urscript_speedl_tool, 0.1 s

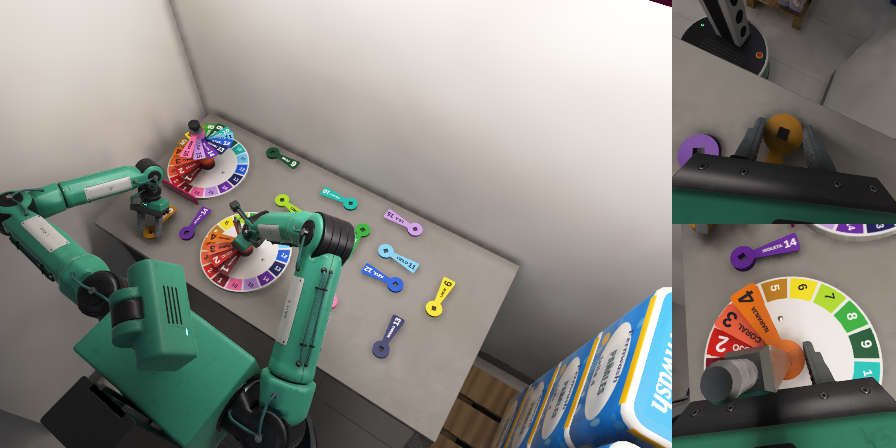R -305 1297 767, -43 85 29, 55 0 83, 49. L -620 1333 822, -16 84 -52, -96 -1 29, 48. Base. Camera 1371, 0 84 54, 100 1 0

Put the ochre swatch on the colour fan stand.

speedl(in_tool([0.000, 0.000, 0.000, 0.00, 0.00, 0.00]), a=5) # right
rq_move(107) # right
speedl(in_tool([0.072, -0.165, -0.139, 0.42, 0.01, -0.68]), a=5) # left
rq_move(157) # left
set_base([0.000, 0.000, 0.00])
